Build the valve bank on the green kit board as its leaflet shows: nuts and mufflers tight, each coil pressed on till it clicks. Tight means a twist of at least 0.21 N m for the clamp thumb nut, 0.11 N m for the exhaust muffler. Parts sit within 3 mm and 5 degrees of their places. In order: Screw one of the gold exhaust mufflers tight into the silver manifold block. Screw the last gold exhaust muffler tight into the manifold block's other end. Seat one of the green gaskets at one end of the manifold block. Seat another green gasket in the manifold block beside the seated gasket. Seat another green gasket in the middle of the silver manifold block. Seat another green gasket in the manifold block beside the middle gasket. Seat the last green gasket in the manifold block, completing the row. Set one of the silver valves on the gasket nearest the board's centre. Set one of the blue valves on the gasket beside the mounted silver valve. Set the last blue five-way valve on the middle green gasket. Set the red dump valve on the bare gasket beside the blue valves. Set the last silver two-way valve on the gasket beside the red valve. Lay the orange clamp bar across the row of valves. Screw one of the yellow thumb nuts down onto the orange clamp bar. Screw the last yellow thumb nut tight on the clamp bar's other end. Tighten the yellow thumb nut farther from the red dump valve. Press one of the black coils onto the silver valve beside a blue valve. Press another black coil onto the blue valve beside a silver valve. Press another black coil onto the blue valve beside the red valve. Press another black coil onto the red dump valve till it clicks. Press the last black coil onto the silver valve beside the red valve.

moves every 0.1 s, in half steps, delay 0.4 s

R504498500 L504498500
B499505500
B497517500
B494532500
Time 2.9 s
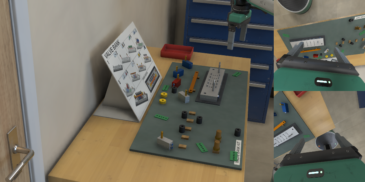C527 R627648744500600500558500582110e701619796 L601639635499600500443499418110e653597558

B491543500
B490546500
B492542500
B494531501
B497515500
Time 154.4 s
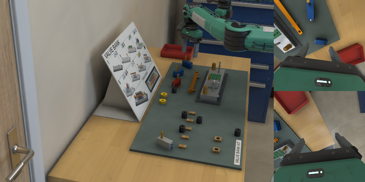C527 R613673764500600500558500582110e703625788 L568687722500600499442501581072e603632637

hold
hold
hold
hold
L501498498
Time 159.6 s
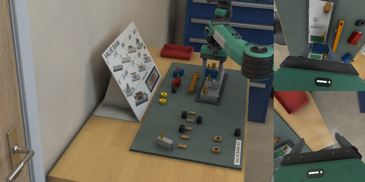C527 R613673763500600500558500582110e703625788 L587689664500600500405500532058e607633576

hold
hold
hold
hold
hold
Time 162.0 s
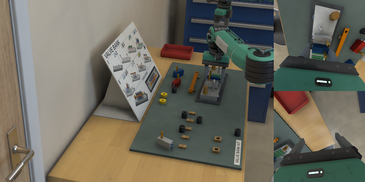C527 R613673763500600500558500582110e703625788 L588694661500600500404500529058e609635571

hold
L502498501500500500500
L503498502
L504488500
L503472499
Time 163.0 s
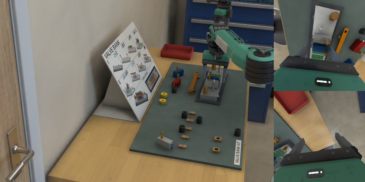C527 R613673764500600500558500582110e703625788 L588692661501600500404500529073e609635571

L431502574500440500500
L427522578500440500500
L426528580501438503500e479508596
L428528579501438503500e483508600
L429528577501440503500e488510603
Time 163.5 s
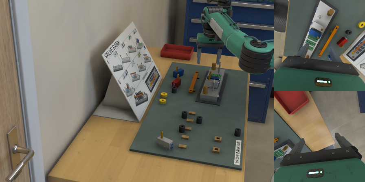C527 R613673764500600500558500582110e703625788 L579675670501600500400501494073e605629579

L436530570501448503500e494514597
L448530556501458503500e498514586
L469526535499472502500e502510558
L488518514e502508529
L499512502501498503500
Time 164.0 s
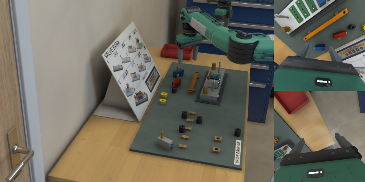C527 R613673763500600500558500582110e703625788 L561682689500600500415501447073e600631604

hold
hold
hold
hold
hold
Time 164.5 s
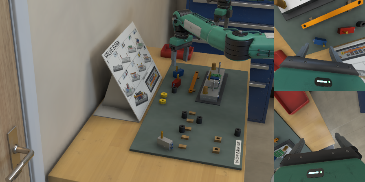C527 R613672763500600500558500582110e703625788 L553688697500600500429500430073e600633616

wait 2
L503506499
L503514499
L503530499
L503540499
L503546499
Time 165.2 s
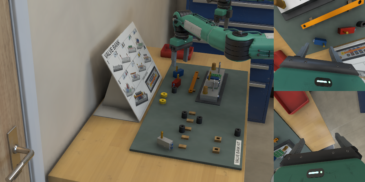C527 R613673764500600500558500582110e703625788 L553688697499600500429500430073e600633616

L503544499
L503534499
L503520499
L502508501
hold
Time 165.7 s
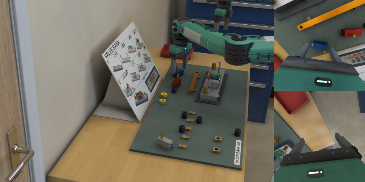C527 R613673764500600500558500582110e703625788 L553698697499600500429500430073e600638616

hold
hold
L503496499500500500460
L503496499500500500460
L503498499500500500460
L503498499500500500490
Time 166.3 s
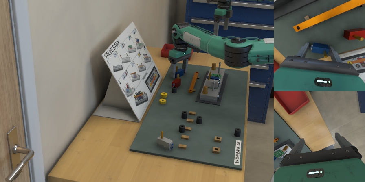C527 R613673764500600500558500582110e703625788 L553703697499600500429500430073e601641616

L503494499500500500490
L503486499500500500490
L502470501
L502456501
L504458500
hold
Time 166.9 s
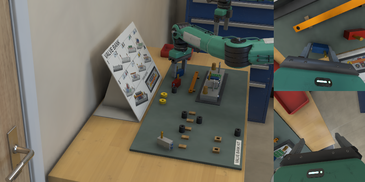C527 R613673764500600500558500582110e703625788 L553703697499600500429500430058e601640616

L503492499
hold
hold
L518492489500512500500e501494487
L536488477500528500500e500488463
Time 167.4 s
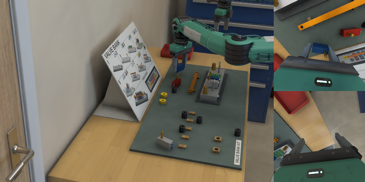C527 R613673764500600500558500582110e703625788 L554695697499600500429500430058e600638616

L562482454500550500500
L586480436498568499500
L598478427498580499500
L602480424498584499500
L599480425498582499500e518488414
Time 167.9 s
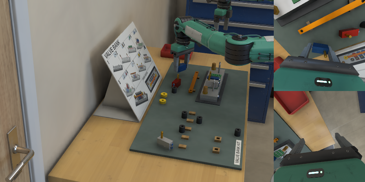C527 R613673764500600500558500582110e703625788 L557694694499600500422500437058e600636611

L594484431499576497500
L569496449499554497500
L542510471498530499500
L518510489498514499500
hold
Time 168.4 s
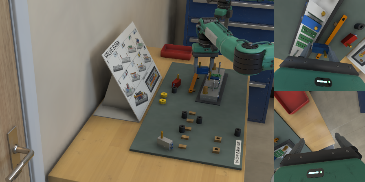C527 R613673763500600500558500582110e703625788 L578690678499600500400499495058e603634586

hold
L504498500
hold
hold
hold
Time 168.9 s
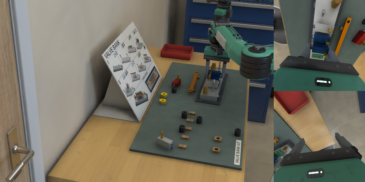C527 R613673764500600500558500582110e703625788 L590691669500600500404500530058e606634578

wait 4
L502500501
L502502501
L502506501
L502508501
L503512499
L503512499
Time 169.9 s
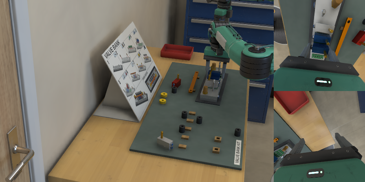C527 R613673764500600500558500582110e703625788 L590691669500600500404500529058e606634578

L502508501
hold
hold
L504498500500500500514
L504498500500500500512
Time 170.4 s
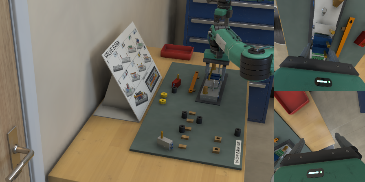C527 R613673764500600500558500582110e703625788 L590695669500600500404500529058e606636578

hold
L502498501
L502496501
L502480501
L502460501
L497428501499498502500
L487410499e495464509
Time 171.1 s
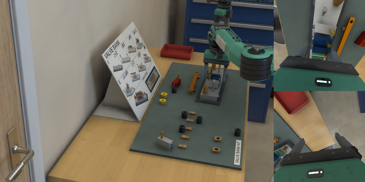C527 R613673764500600500558500582110e703625788 L590695669500600500404500529070e606636578

L452430503500498500500
L416466506500496500500
L395498508
L389512509500496500500
L392518509
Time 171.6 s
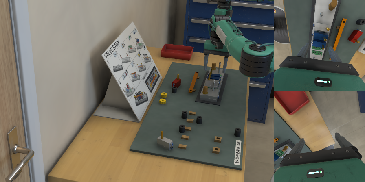C527 R613673763500600500558500582110e703625788 L589682669499600500404499529070e606631578

L399520508501496503500e487502552
L422528504
L450534504501498503500
L477530501
L495518502
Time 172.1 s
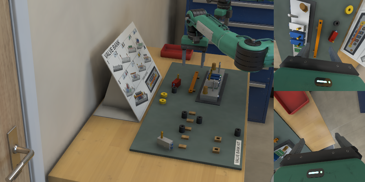C527 R613673764500600500558500582110e703625788 L562680671501600500403501526070e603631587

hold
L504502500
hold
hold
hold
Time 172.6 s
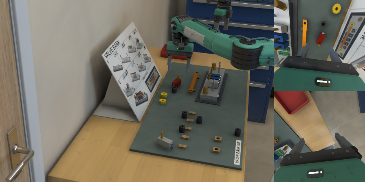C527 R613673763500600500558500582110e703625788 L550687671500600500403500524070e602632594

L503504499500500500460
L503512499500498500460
L502526501500498500465
L503534502
L504528500
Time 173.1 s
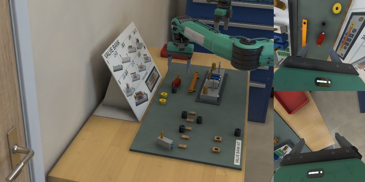C527 R613673764500600500558500582110e703625788 L550688671500600500403500524070e602633594

L503518499
hold
hold
L503498502
hold
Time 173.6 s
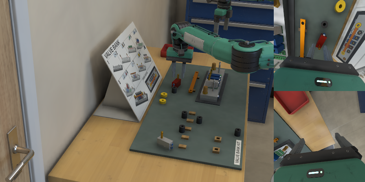C527 R613673764500600500558500582110e703625788 L550694671500600500403500523028e602636594

hold
L503496499
hold
hold
L503496499
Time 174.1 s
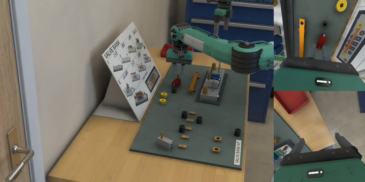C527 R613673764500600500558500582110e703625788 L550696671500600500403500523022e602636594

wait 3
L503496499500500500478
hold
hold
L503498502
L503494502
L504486500
L503472499
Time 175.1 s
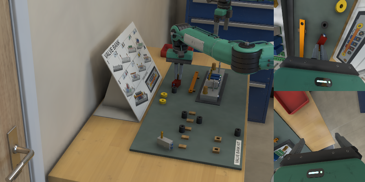C527 R613673764500600500558500582110e703625788 L550696671500600500403500523007e602636594

L503456499
L502458501
L503476502
hold
hold
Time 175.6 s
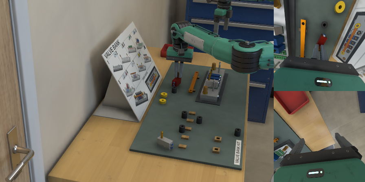C527 R613673764500600500558500582110e703625788 L550693671500600500403500523007e602635593

hold
L512488500500488500500
L526476503500470500500e500486496
L544462507500446500500
L561452509500426500500
L570446509498414499500
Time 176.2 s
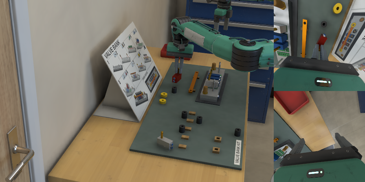C527 R613673764500600500558500582110e703625788 L550688671500600500403500523007e602634594

L572446510498410499500
L574446511500410500500
L574446511500410500500e500480496
L572446510501410498500e501474498
L572452510501410498500
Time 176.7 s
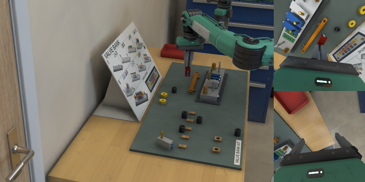C527 R613672764500600500558500582110e703626788 L562679673499600500404499471007e602630589

L570480509499410497500
L560508511501414498500
L537556507500444500500
L517588503500478500500
L507582499e500530500
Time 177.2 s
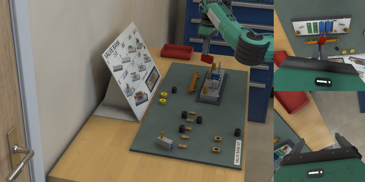C527 R613673763500600500558500582110e703625788 L579667676499600500450500414007e603625587

L504554500e500516500
L504524500
L502506501
L502498501500498500500
hold
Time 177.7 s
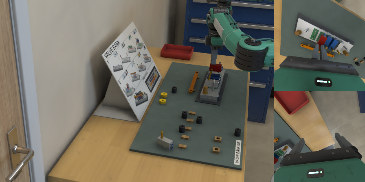C527 R613673764500600500558500582110e703625788 L589680677500600500497500400007e603631586

L503498499500500500500
hold
hold
hold
hold
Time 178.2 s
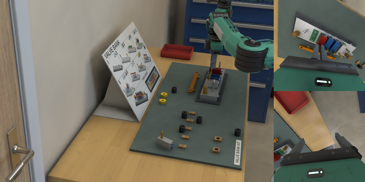C527 R613673764500600500558500582110e703625788 L589684678500600500498500400007e603631586

hold
hold
L503500502
L503502502
L503506502
L503508502
L502512501
L503514499
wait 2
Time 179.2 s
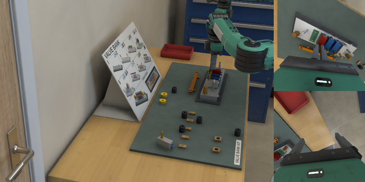C527 R613673764500600500558500582110e703625788 L589685678500600500498500400007e603632586

hold
L502500501500500500514
L502500501500500500513
hold
hold
L504486500
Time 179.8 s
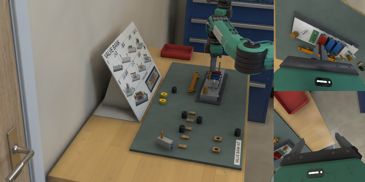C527 R613673764500600500558500582110e703625788 L589687678500600500498500400007e603633586

L504468500
L503438499500504500500
L501404498500512500500
L489400475500526500500
L472430436500542500500e515472453
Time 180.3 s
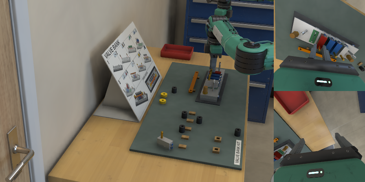C527 R613673763500600500558500582110e703625788 L589687678500600500497500400020e603633586

L456470402498552499500
L451498388498554499500
L450514385500554500500
L449518387499556502500
L449516387499556502500
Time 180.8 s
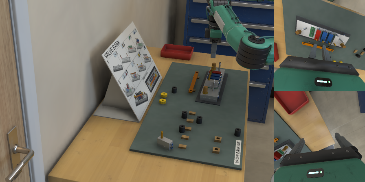C527 R613673764500600500558500582110e703625788 L587669674500600500484500401020e605626581

L449514387499556502500e538502441
L449516387499556502500e537498445
L449516387499556502500
L449516387500556500500
L449516387500554500500
